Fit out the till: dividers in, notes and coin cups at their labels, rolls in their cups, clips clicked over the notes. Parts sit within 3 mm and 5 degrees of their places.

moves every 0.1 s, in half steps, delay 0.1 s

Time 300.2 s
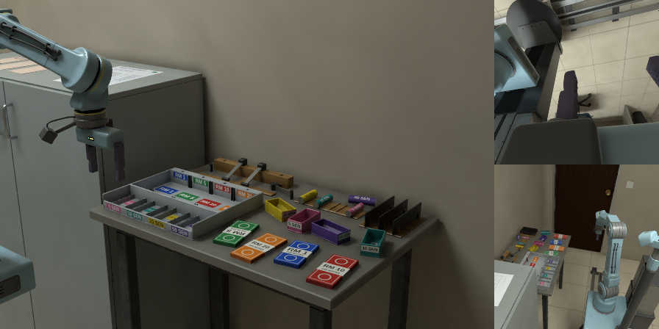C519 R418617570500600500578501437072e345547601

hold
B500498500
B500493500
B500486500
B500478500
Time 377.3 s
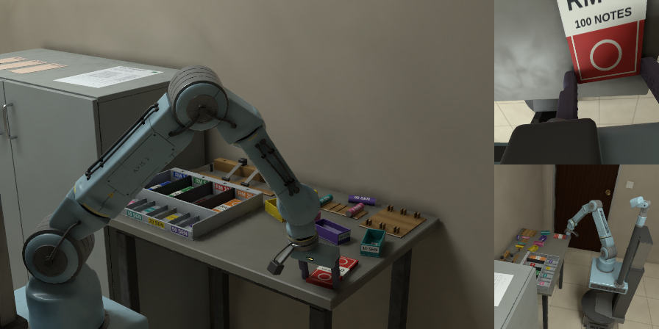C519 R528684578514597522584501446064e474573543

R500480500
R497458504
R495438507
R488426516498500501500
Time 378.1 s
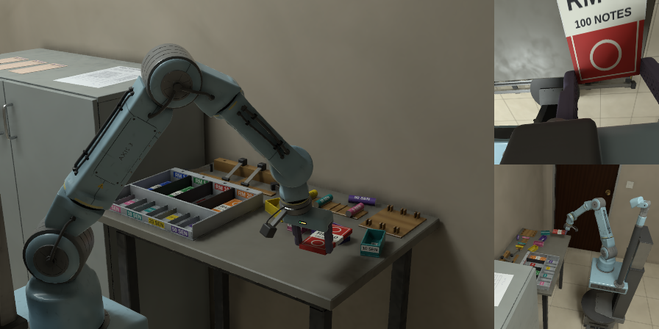C519 R522663586513597521584500445064e458560548

R439472577496502505500
R436482583496502505500
R436490583496502505500
R432496585495502503500
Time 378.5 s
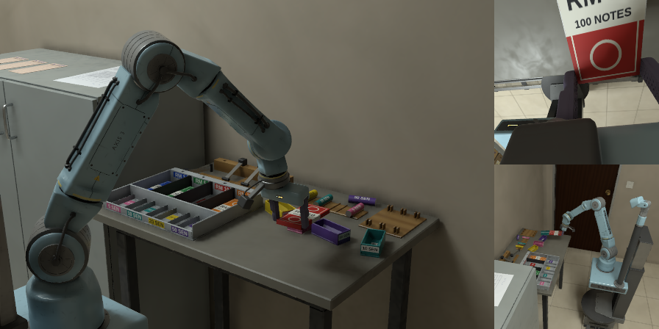C519 R509657603510598517583501444064e450557558

R433498587496502502500
R435500586496502505500
R434500584496502505500
R434500584495502503500
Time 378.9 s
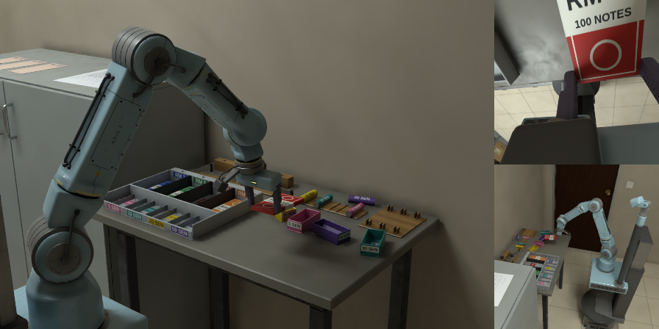C519 R495657621507599512582501442064e445557569

R434498584495502503500
R433500587496502505500
R435500586497502504500
R436500583496502502500
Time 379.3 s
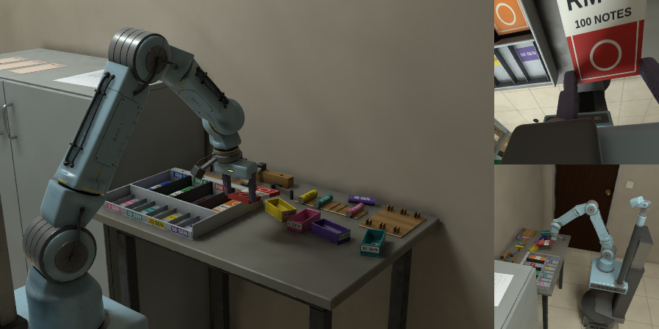C519 R479657642505600508580501441064e442560580

R434500584495504503500
R434500584495504503500
R432502585496502505500
R436504583496502505500
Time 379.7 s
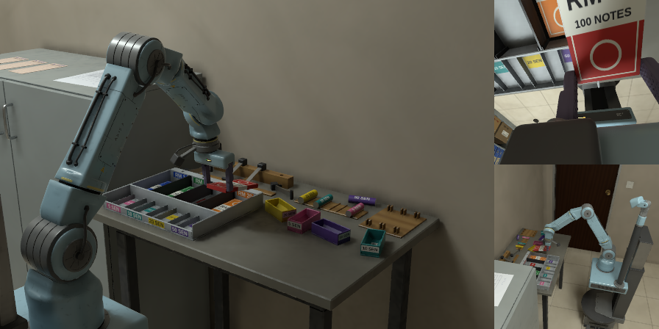C519 R466657658503600504579500439064e438564593

R438504582495502503500
R444508572496502502500
R453510560499502503500e492532543
R465512544499502503500e496528534
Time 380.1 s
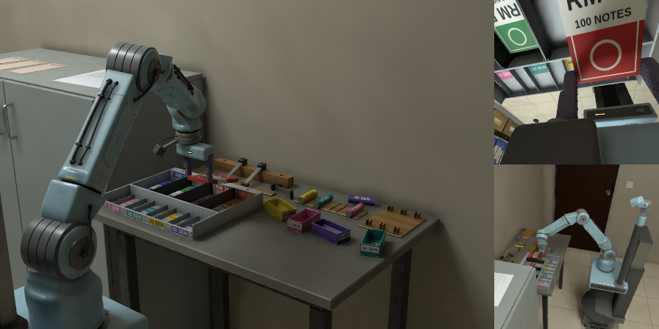C519 R453658675500600501578500437064e435572605

R476514531498500501500e497522527
R486514519
R495510507
R498506501
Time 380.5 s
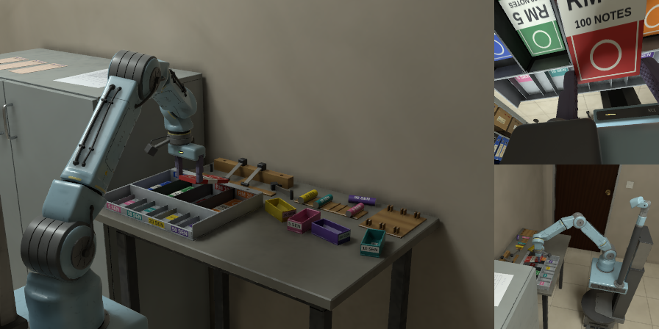C519 R449661681499600500578500437064e434575609

hold
R500500500
hold
hold
R501506502500502500500
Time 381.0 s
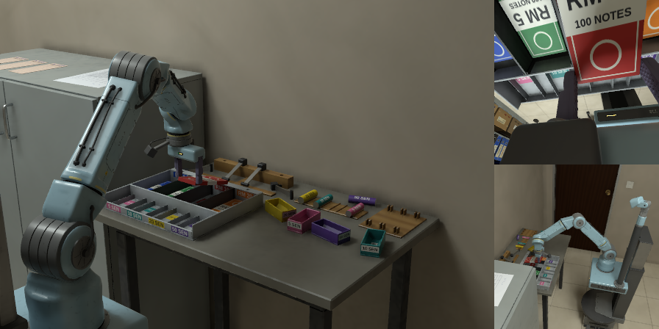C519 R448662681499600500578500437064e434575609

R501516502
R501530502
R500538500
R500540500
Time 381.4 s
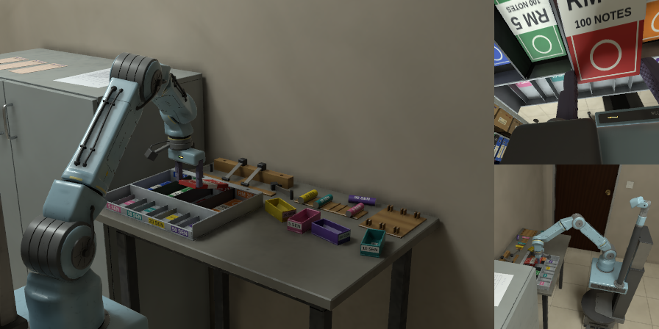C519 R449667682499600500577501436064e435578611

R500538500
R500528500
R500516500
R500508500
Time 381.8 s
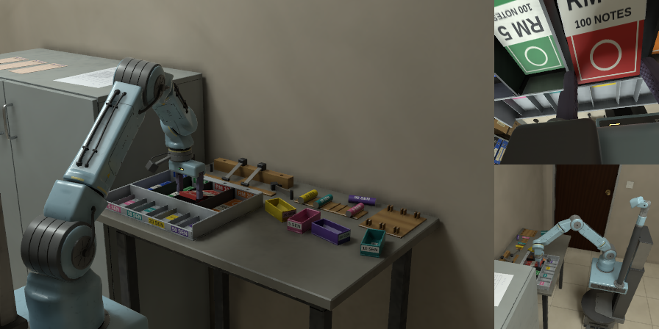C519 R448674682499600500577501436064e436580613

hold
hold
hold
R500500500500500500510
hold
